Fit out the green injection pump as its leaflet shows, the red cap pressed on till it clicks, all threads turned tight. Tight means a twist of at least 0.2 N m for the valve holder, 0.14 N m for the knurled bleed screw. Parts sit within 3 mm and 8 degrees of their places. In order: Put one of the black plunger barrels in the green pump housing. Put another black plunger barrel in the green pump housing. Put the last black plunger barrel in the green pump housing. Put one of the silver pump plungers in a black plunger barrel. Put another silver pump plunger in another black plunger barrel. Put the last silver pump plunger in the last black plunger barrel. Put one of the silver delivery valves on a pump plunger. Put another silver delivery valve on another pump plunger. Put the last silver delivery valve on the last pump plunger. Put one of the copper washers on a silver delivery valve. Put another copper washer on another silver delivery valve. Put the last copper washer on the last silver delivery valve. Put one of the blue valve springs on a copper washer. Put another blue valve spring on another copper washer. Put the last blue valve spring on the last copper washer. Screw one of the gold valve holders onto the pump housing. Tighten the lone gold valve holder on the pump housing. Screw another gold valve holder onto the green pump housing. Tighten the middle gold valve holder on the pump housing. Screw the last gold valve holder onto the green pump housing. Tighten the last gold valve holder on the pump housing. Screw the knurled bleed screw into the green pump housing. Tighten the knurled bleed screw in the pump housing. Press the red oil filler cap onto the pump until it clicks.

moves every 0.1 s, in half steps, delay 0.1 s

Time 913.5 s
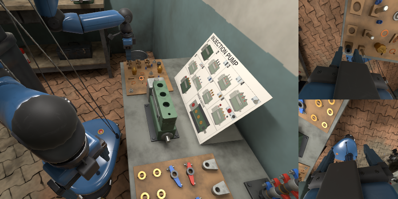C548 R466604281500600500445500417094e402568323 L472635458500600500517500402036e400567423

L500508500
hold
hold
L500500500500500500483
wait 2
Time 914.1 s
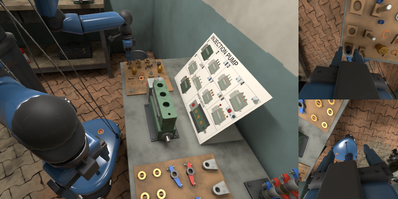C548 R466604281500600500445500417094e402568323 L472636458500600500517500402036e400567423

hold
hold
hold
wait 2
L500480500
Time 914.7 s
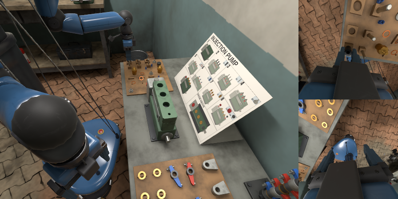C548 R466604281500600500445500417094e402568323 L472636458500600500517500402024e400567423

L501458496
L506440483
L515430465
L527432442
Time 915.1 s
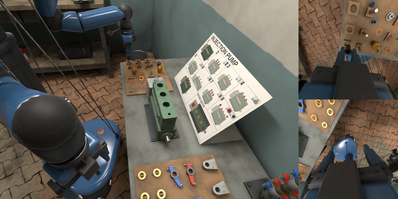C548 R466604281500600500445500417094e402568323 L474622452500600501517501402024e399567423

L536442424
L540456412
L545464406
L545468404
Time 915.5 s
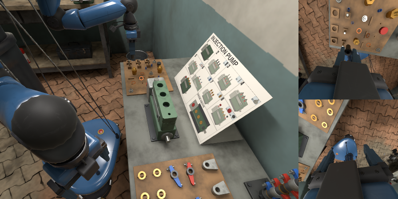C548 R466604281500600500445500417094e402568323 L483613433500600501517501402024e403568427

L545468404
L545468404496500499500
L545468404497500497500
L546468402498500495500
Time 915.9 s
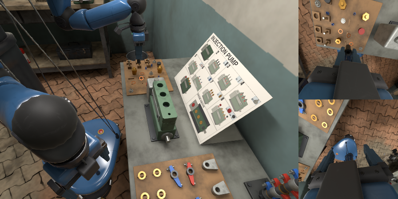C548 R466604281500600500445500417094e402568323 L492607415501600500517500402024e415568428

L546468402498500495500
L546468402497500497500
L546468402495500496500
L545468404
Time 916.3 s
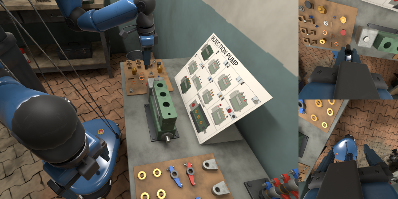C548 R466604281500600500445500417094e402568323 L503599391505600498517498402024e428566422

L545468404
L544476407
L539486414499500502500
L528494434500500506500
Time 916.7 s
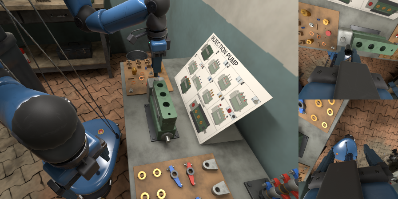C548 R466604281500600500445500417094e402568323 L511595373504600499517498402024e443561411

L517498457504500508500
L507500481502500505500
hold
hold
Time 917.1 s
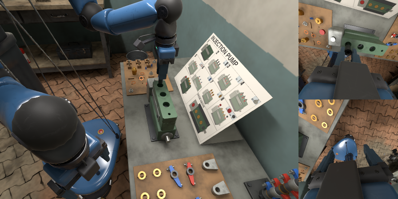C548 R466605281500600500445500417094e402568323 L514595367500600500517500402024e448558407

hold
hold
L500510500
L500522500
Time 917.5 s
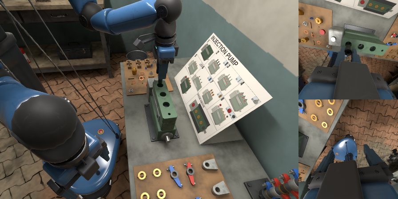C548 R466604281500600500445500417094e402568323 L514596368500600500518500402024e447558407

L498526499
L498524499
L500526500
L500526500
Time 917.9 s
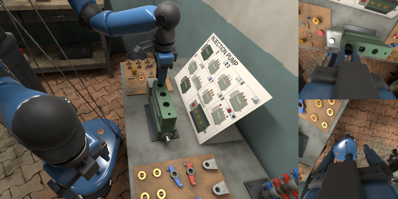C548 R466604281500600500445500417094e402568323 L513602368500600500517500402024e446559408

L500524500
L500522500
L500512500
hold
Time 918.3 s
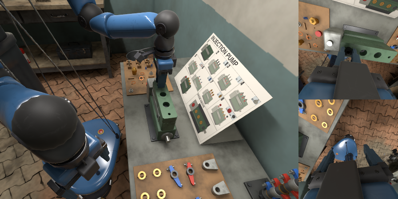C548 R466604281500600500445500417094e402568323 L514606368500600500518500402024e446559408

hold
hold
L499500502500500500510
L499500502500500500507
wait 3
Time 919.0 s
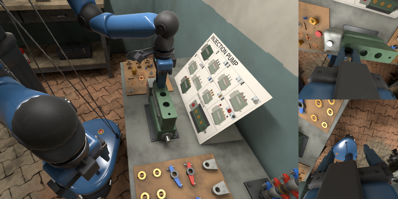C548 R466604281500600500445500417094e402568323 L513606368500600500518500402034e445559408

hold
hold
hold
L499486508
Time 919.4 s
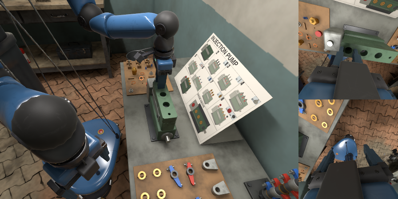C548 R466604281500600500445500417094e402568323 L513606368500600500517500402031e445559408

L496476522500500500490
L493484550
L489500577
L487514595
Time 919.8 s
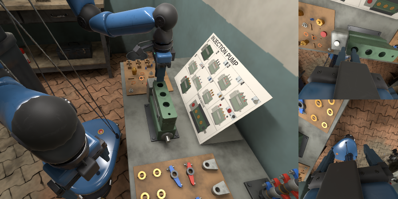C548 R466605280500600500445500417094e402568323 L512604381500600500517500402021e442562413

L486524603
L486532603
L487534602
L489534602
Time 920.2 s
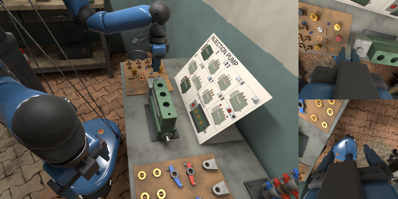C548 R466604281500600500445500417094e402568323 L509611404500600499517499402021e433566422

L487536602
L487536602
L487536602
L487534602
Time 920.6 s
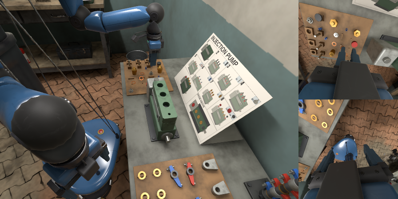C548 R466604281500600500445500417094e402568323 L506618423500600499517499402021e427567428

L487534602
L488534598
L489530590
L493524568
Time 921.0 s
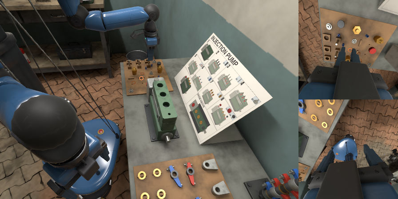C548 R466604281500600500445500417094e402568323 L503625444500600499518499402021e424567431

L496516545
L498506523
hold
hold
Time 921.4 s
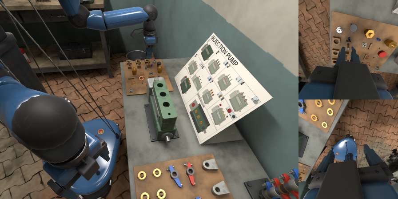C548 R466604281500600500445500417094e402568323 L502627451500600500517500402021e425567431

hold
L500516500
L500532500
L500532500
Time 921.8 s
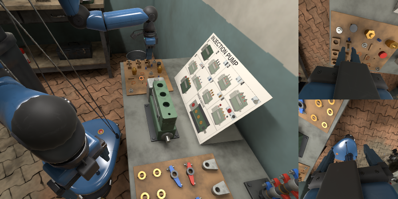C548 R466604281500600500445500417094e402568323 L502631450500600500517500402021e425567431

L500524500
L500514500
hold
hold
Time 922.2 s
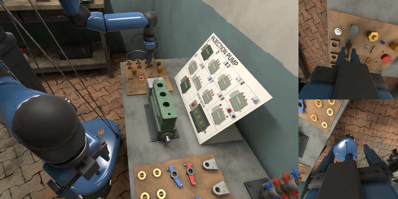C548 R466604281500600500445500417094e402568323 L502634450500600500517500402021e425567432

L500498500500500500486
hold
hold
L500500500
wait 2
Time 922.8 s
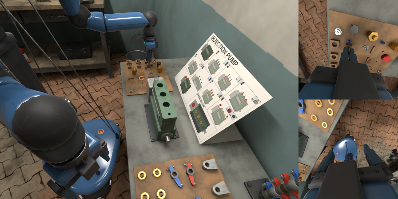C548 R466604281500600500445500417094e402568323 L502634450500600500517500402008e425567432

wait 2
L500482500
L500464500
L501452496
L500448489
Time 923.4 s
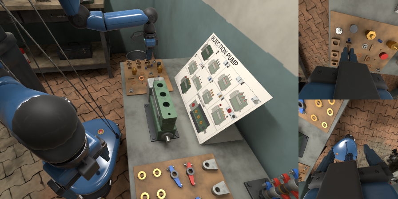C548 R466604281500600500445500417094e402568323 L503628450500600500518500402008e425567431

L504450465
L510454438
L512458419
L512460409
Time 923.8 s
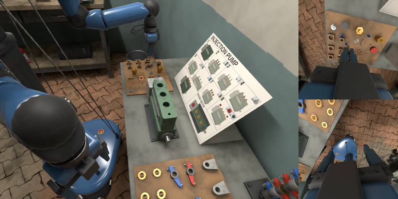C548 R466604281500600500445500417094e402568323 L504617438500600500517500402008e425567430

L513460405
L513460405
L513462405
L514460403499500497500
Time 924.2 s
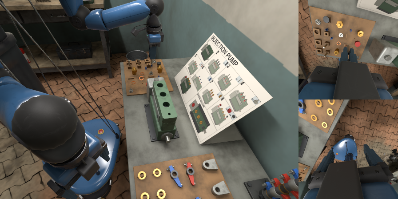C548 R466604281500600500445500417094e402568323 L507609417500600500517500402008e429567426

L516460404498500495500
L516460404498500495500
L514460403498502495500
L514460403495502496500
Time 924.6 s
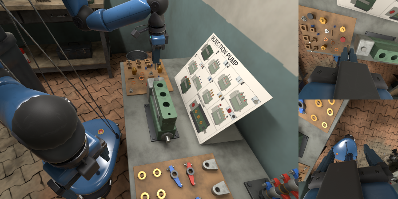C548 R466604281500600500445500417094e402568323 L510600396504600500517499401008e436565420

L514462403495500496500
L514466403
L514476403497500501500
L514488401499500504500
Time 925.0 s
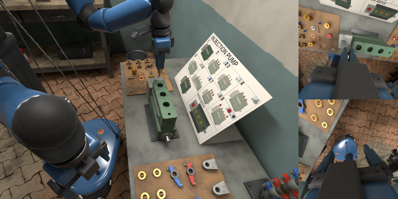C548 R466604281500600500445500417094e402568323 L514593374505600498517497402008e444561411

L513496398501500504500
L511498398502500505500
L512500402502500505500
L510502412
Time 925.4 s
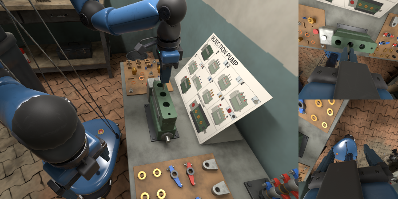C548 R466604281500600500445500417094e402568323 L517593352501600500517500402008e453553398

L508504435499500502500
L506506460
L502504482500500500500
hold
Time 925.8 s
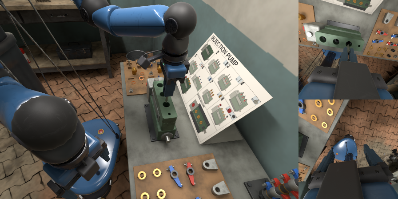C548 R466605280500600500445500417094e402568323 L518594342500600501517501402008e457548392

hold
hold
L502510501
L502522501
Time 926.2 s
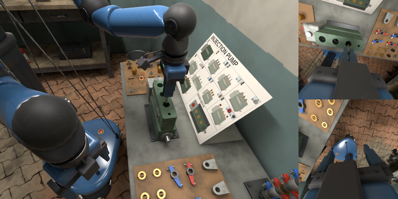C548 R466604281500600500445500417094e402568323 L518595342500600500517500402008e457548392

L500530500
L500530500
L499530502
L499530502
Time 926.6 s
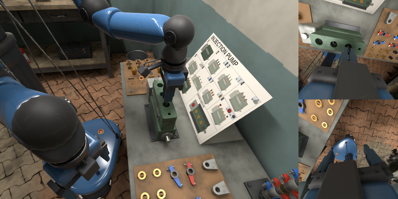C548 R466604281500600500445500417094e402568323 L518601342500600500517500402008e456548392

L500528500
L498522499
L498512499
L500504500
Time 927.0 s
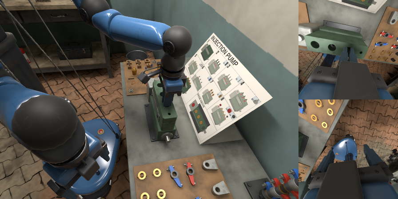C548 R466604281500600500445500417094e402568323 L518606342500600500517500402008e456548392

hold
hold
L499500502500500500508
hold
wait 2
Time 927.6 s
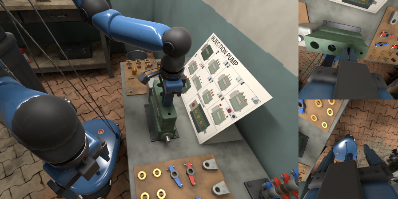C548 R466604281500600500445500417094e402568323 L518607342500600500517500402008e456548392

hold
hold
hold
hold
L497486509
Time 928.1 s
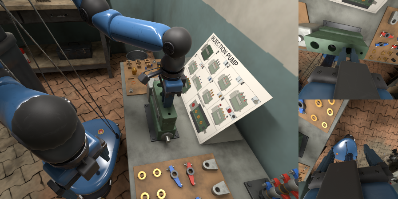C548 R466604281500600500445500417094e402568323 L518606342500600500517500402016e456548392

L494474523500500500505
L486480550
L478492579
L471502598
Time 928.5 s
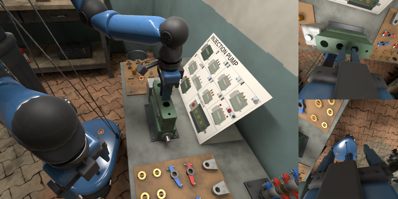C548 R466605280500600500445500417094e402568323 L515603353500600500517500401021e451554400

L470504606
L470504608
L470506608
L470516606
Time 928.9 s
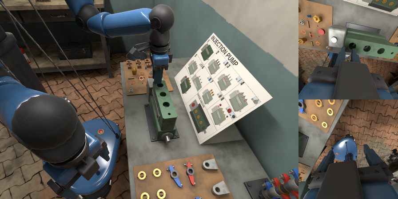C548 R466604281500600500445500417094e402568323 L508604376501600500517500401021e440563413

L471524604
L472530602
L474534603
L472536602
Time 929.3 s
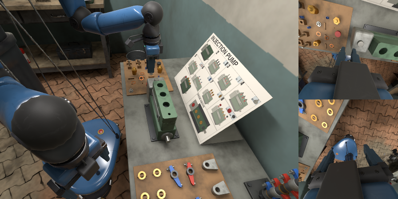C548 R466604281500600500445500417094e402568323 L502610399500600500517500401021e428567423

L472536602
L472536602
L472536601
L472536601
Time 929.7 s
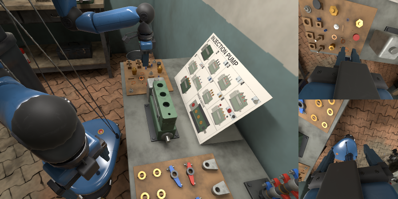C548 R466604281500600500445500417094e402568323 L496618421500600500517500402021e417568428

L472534601
L474534597
L476532589
L481524570
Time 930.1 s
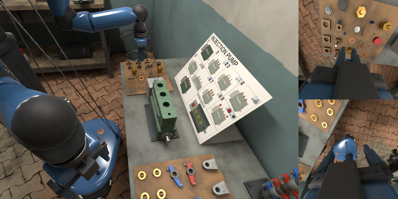C548 R466604281500600500445500417094e402568323 L489626444500600500517500402021e411568428

L488514545
L494508521
hold
hold
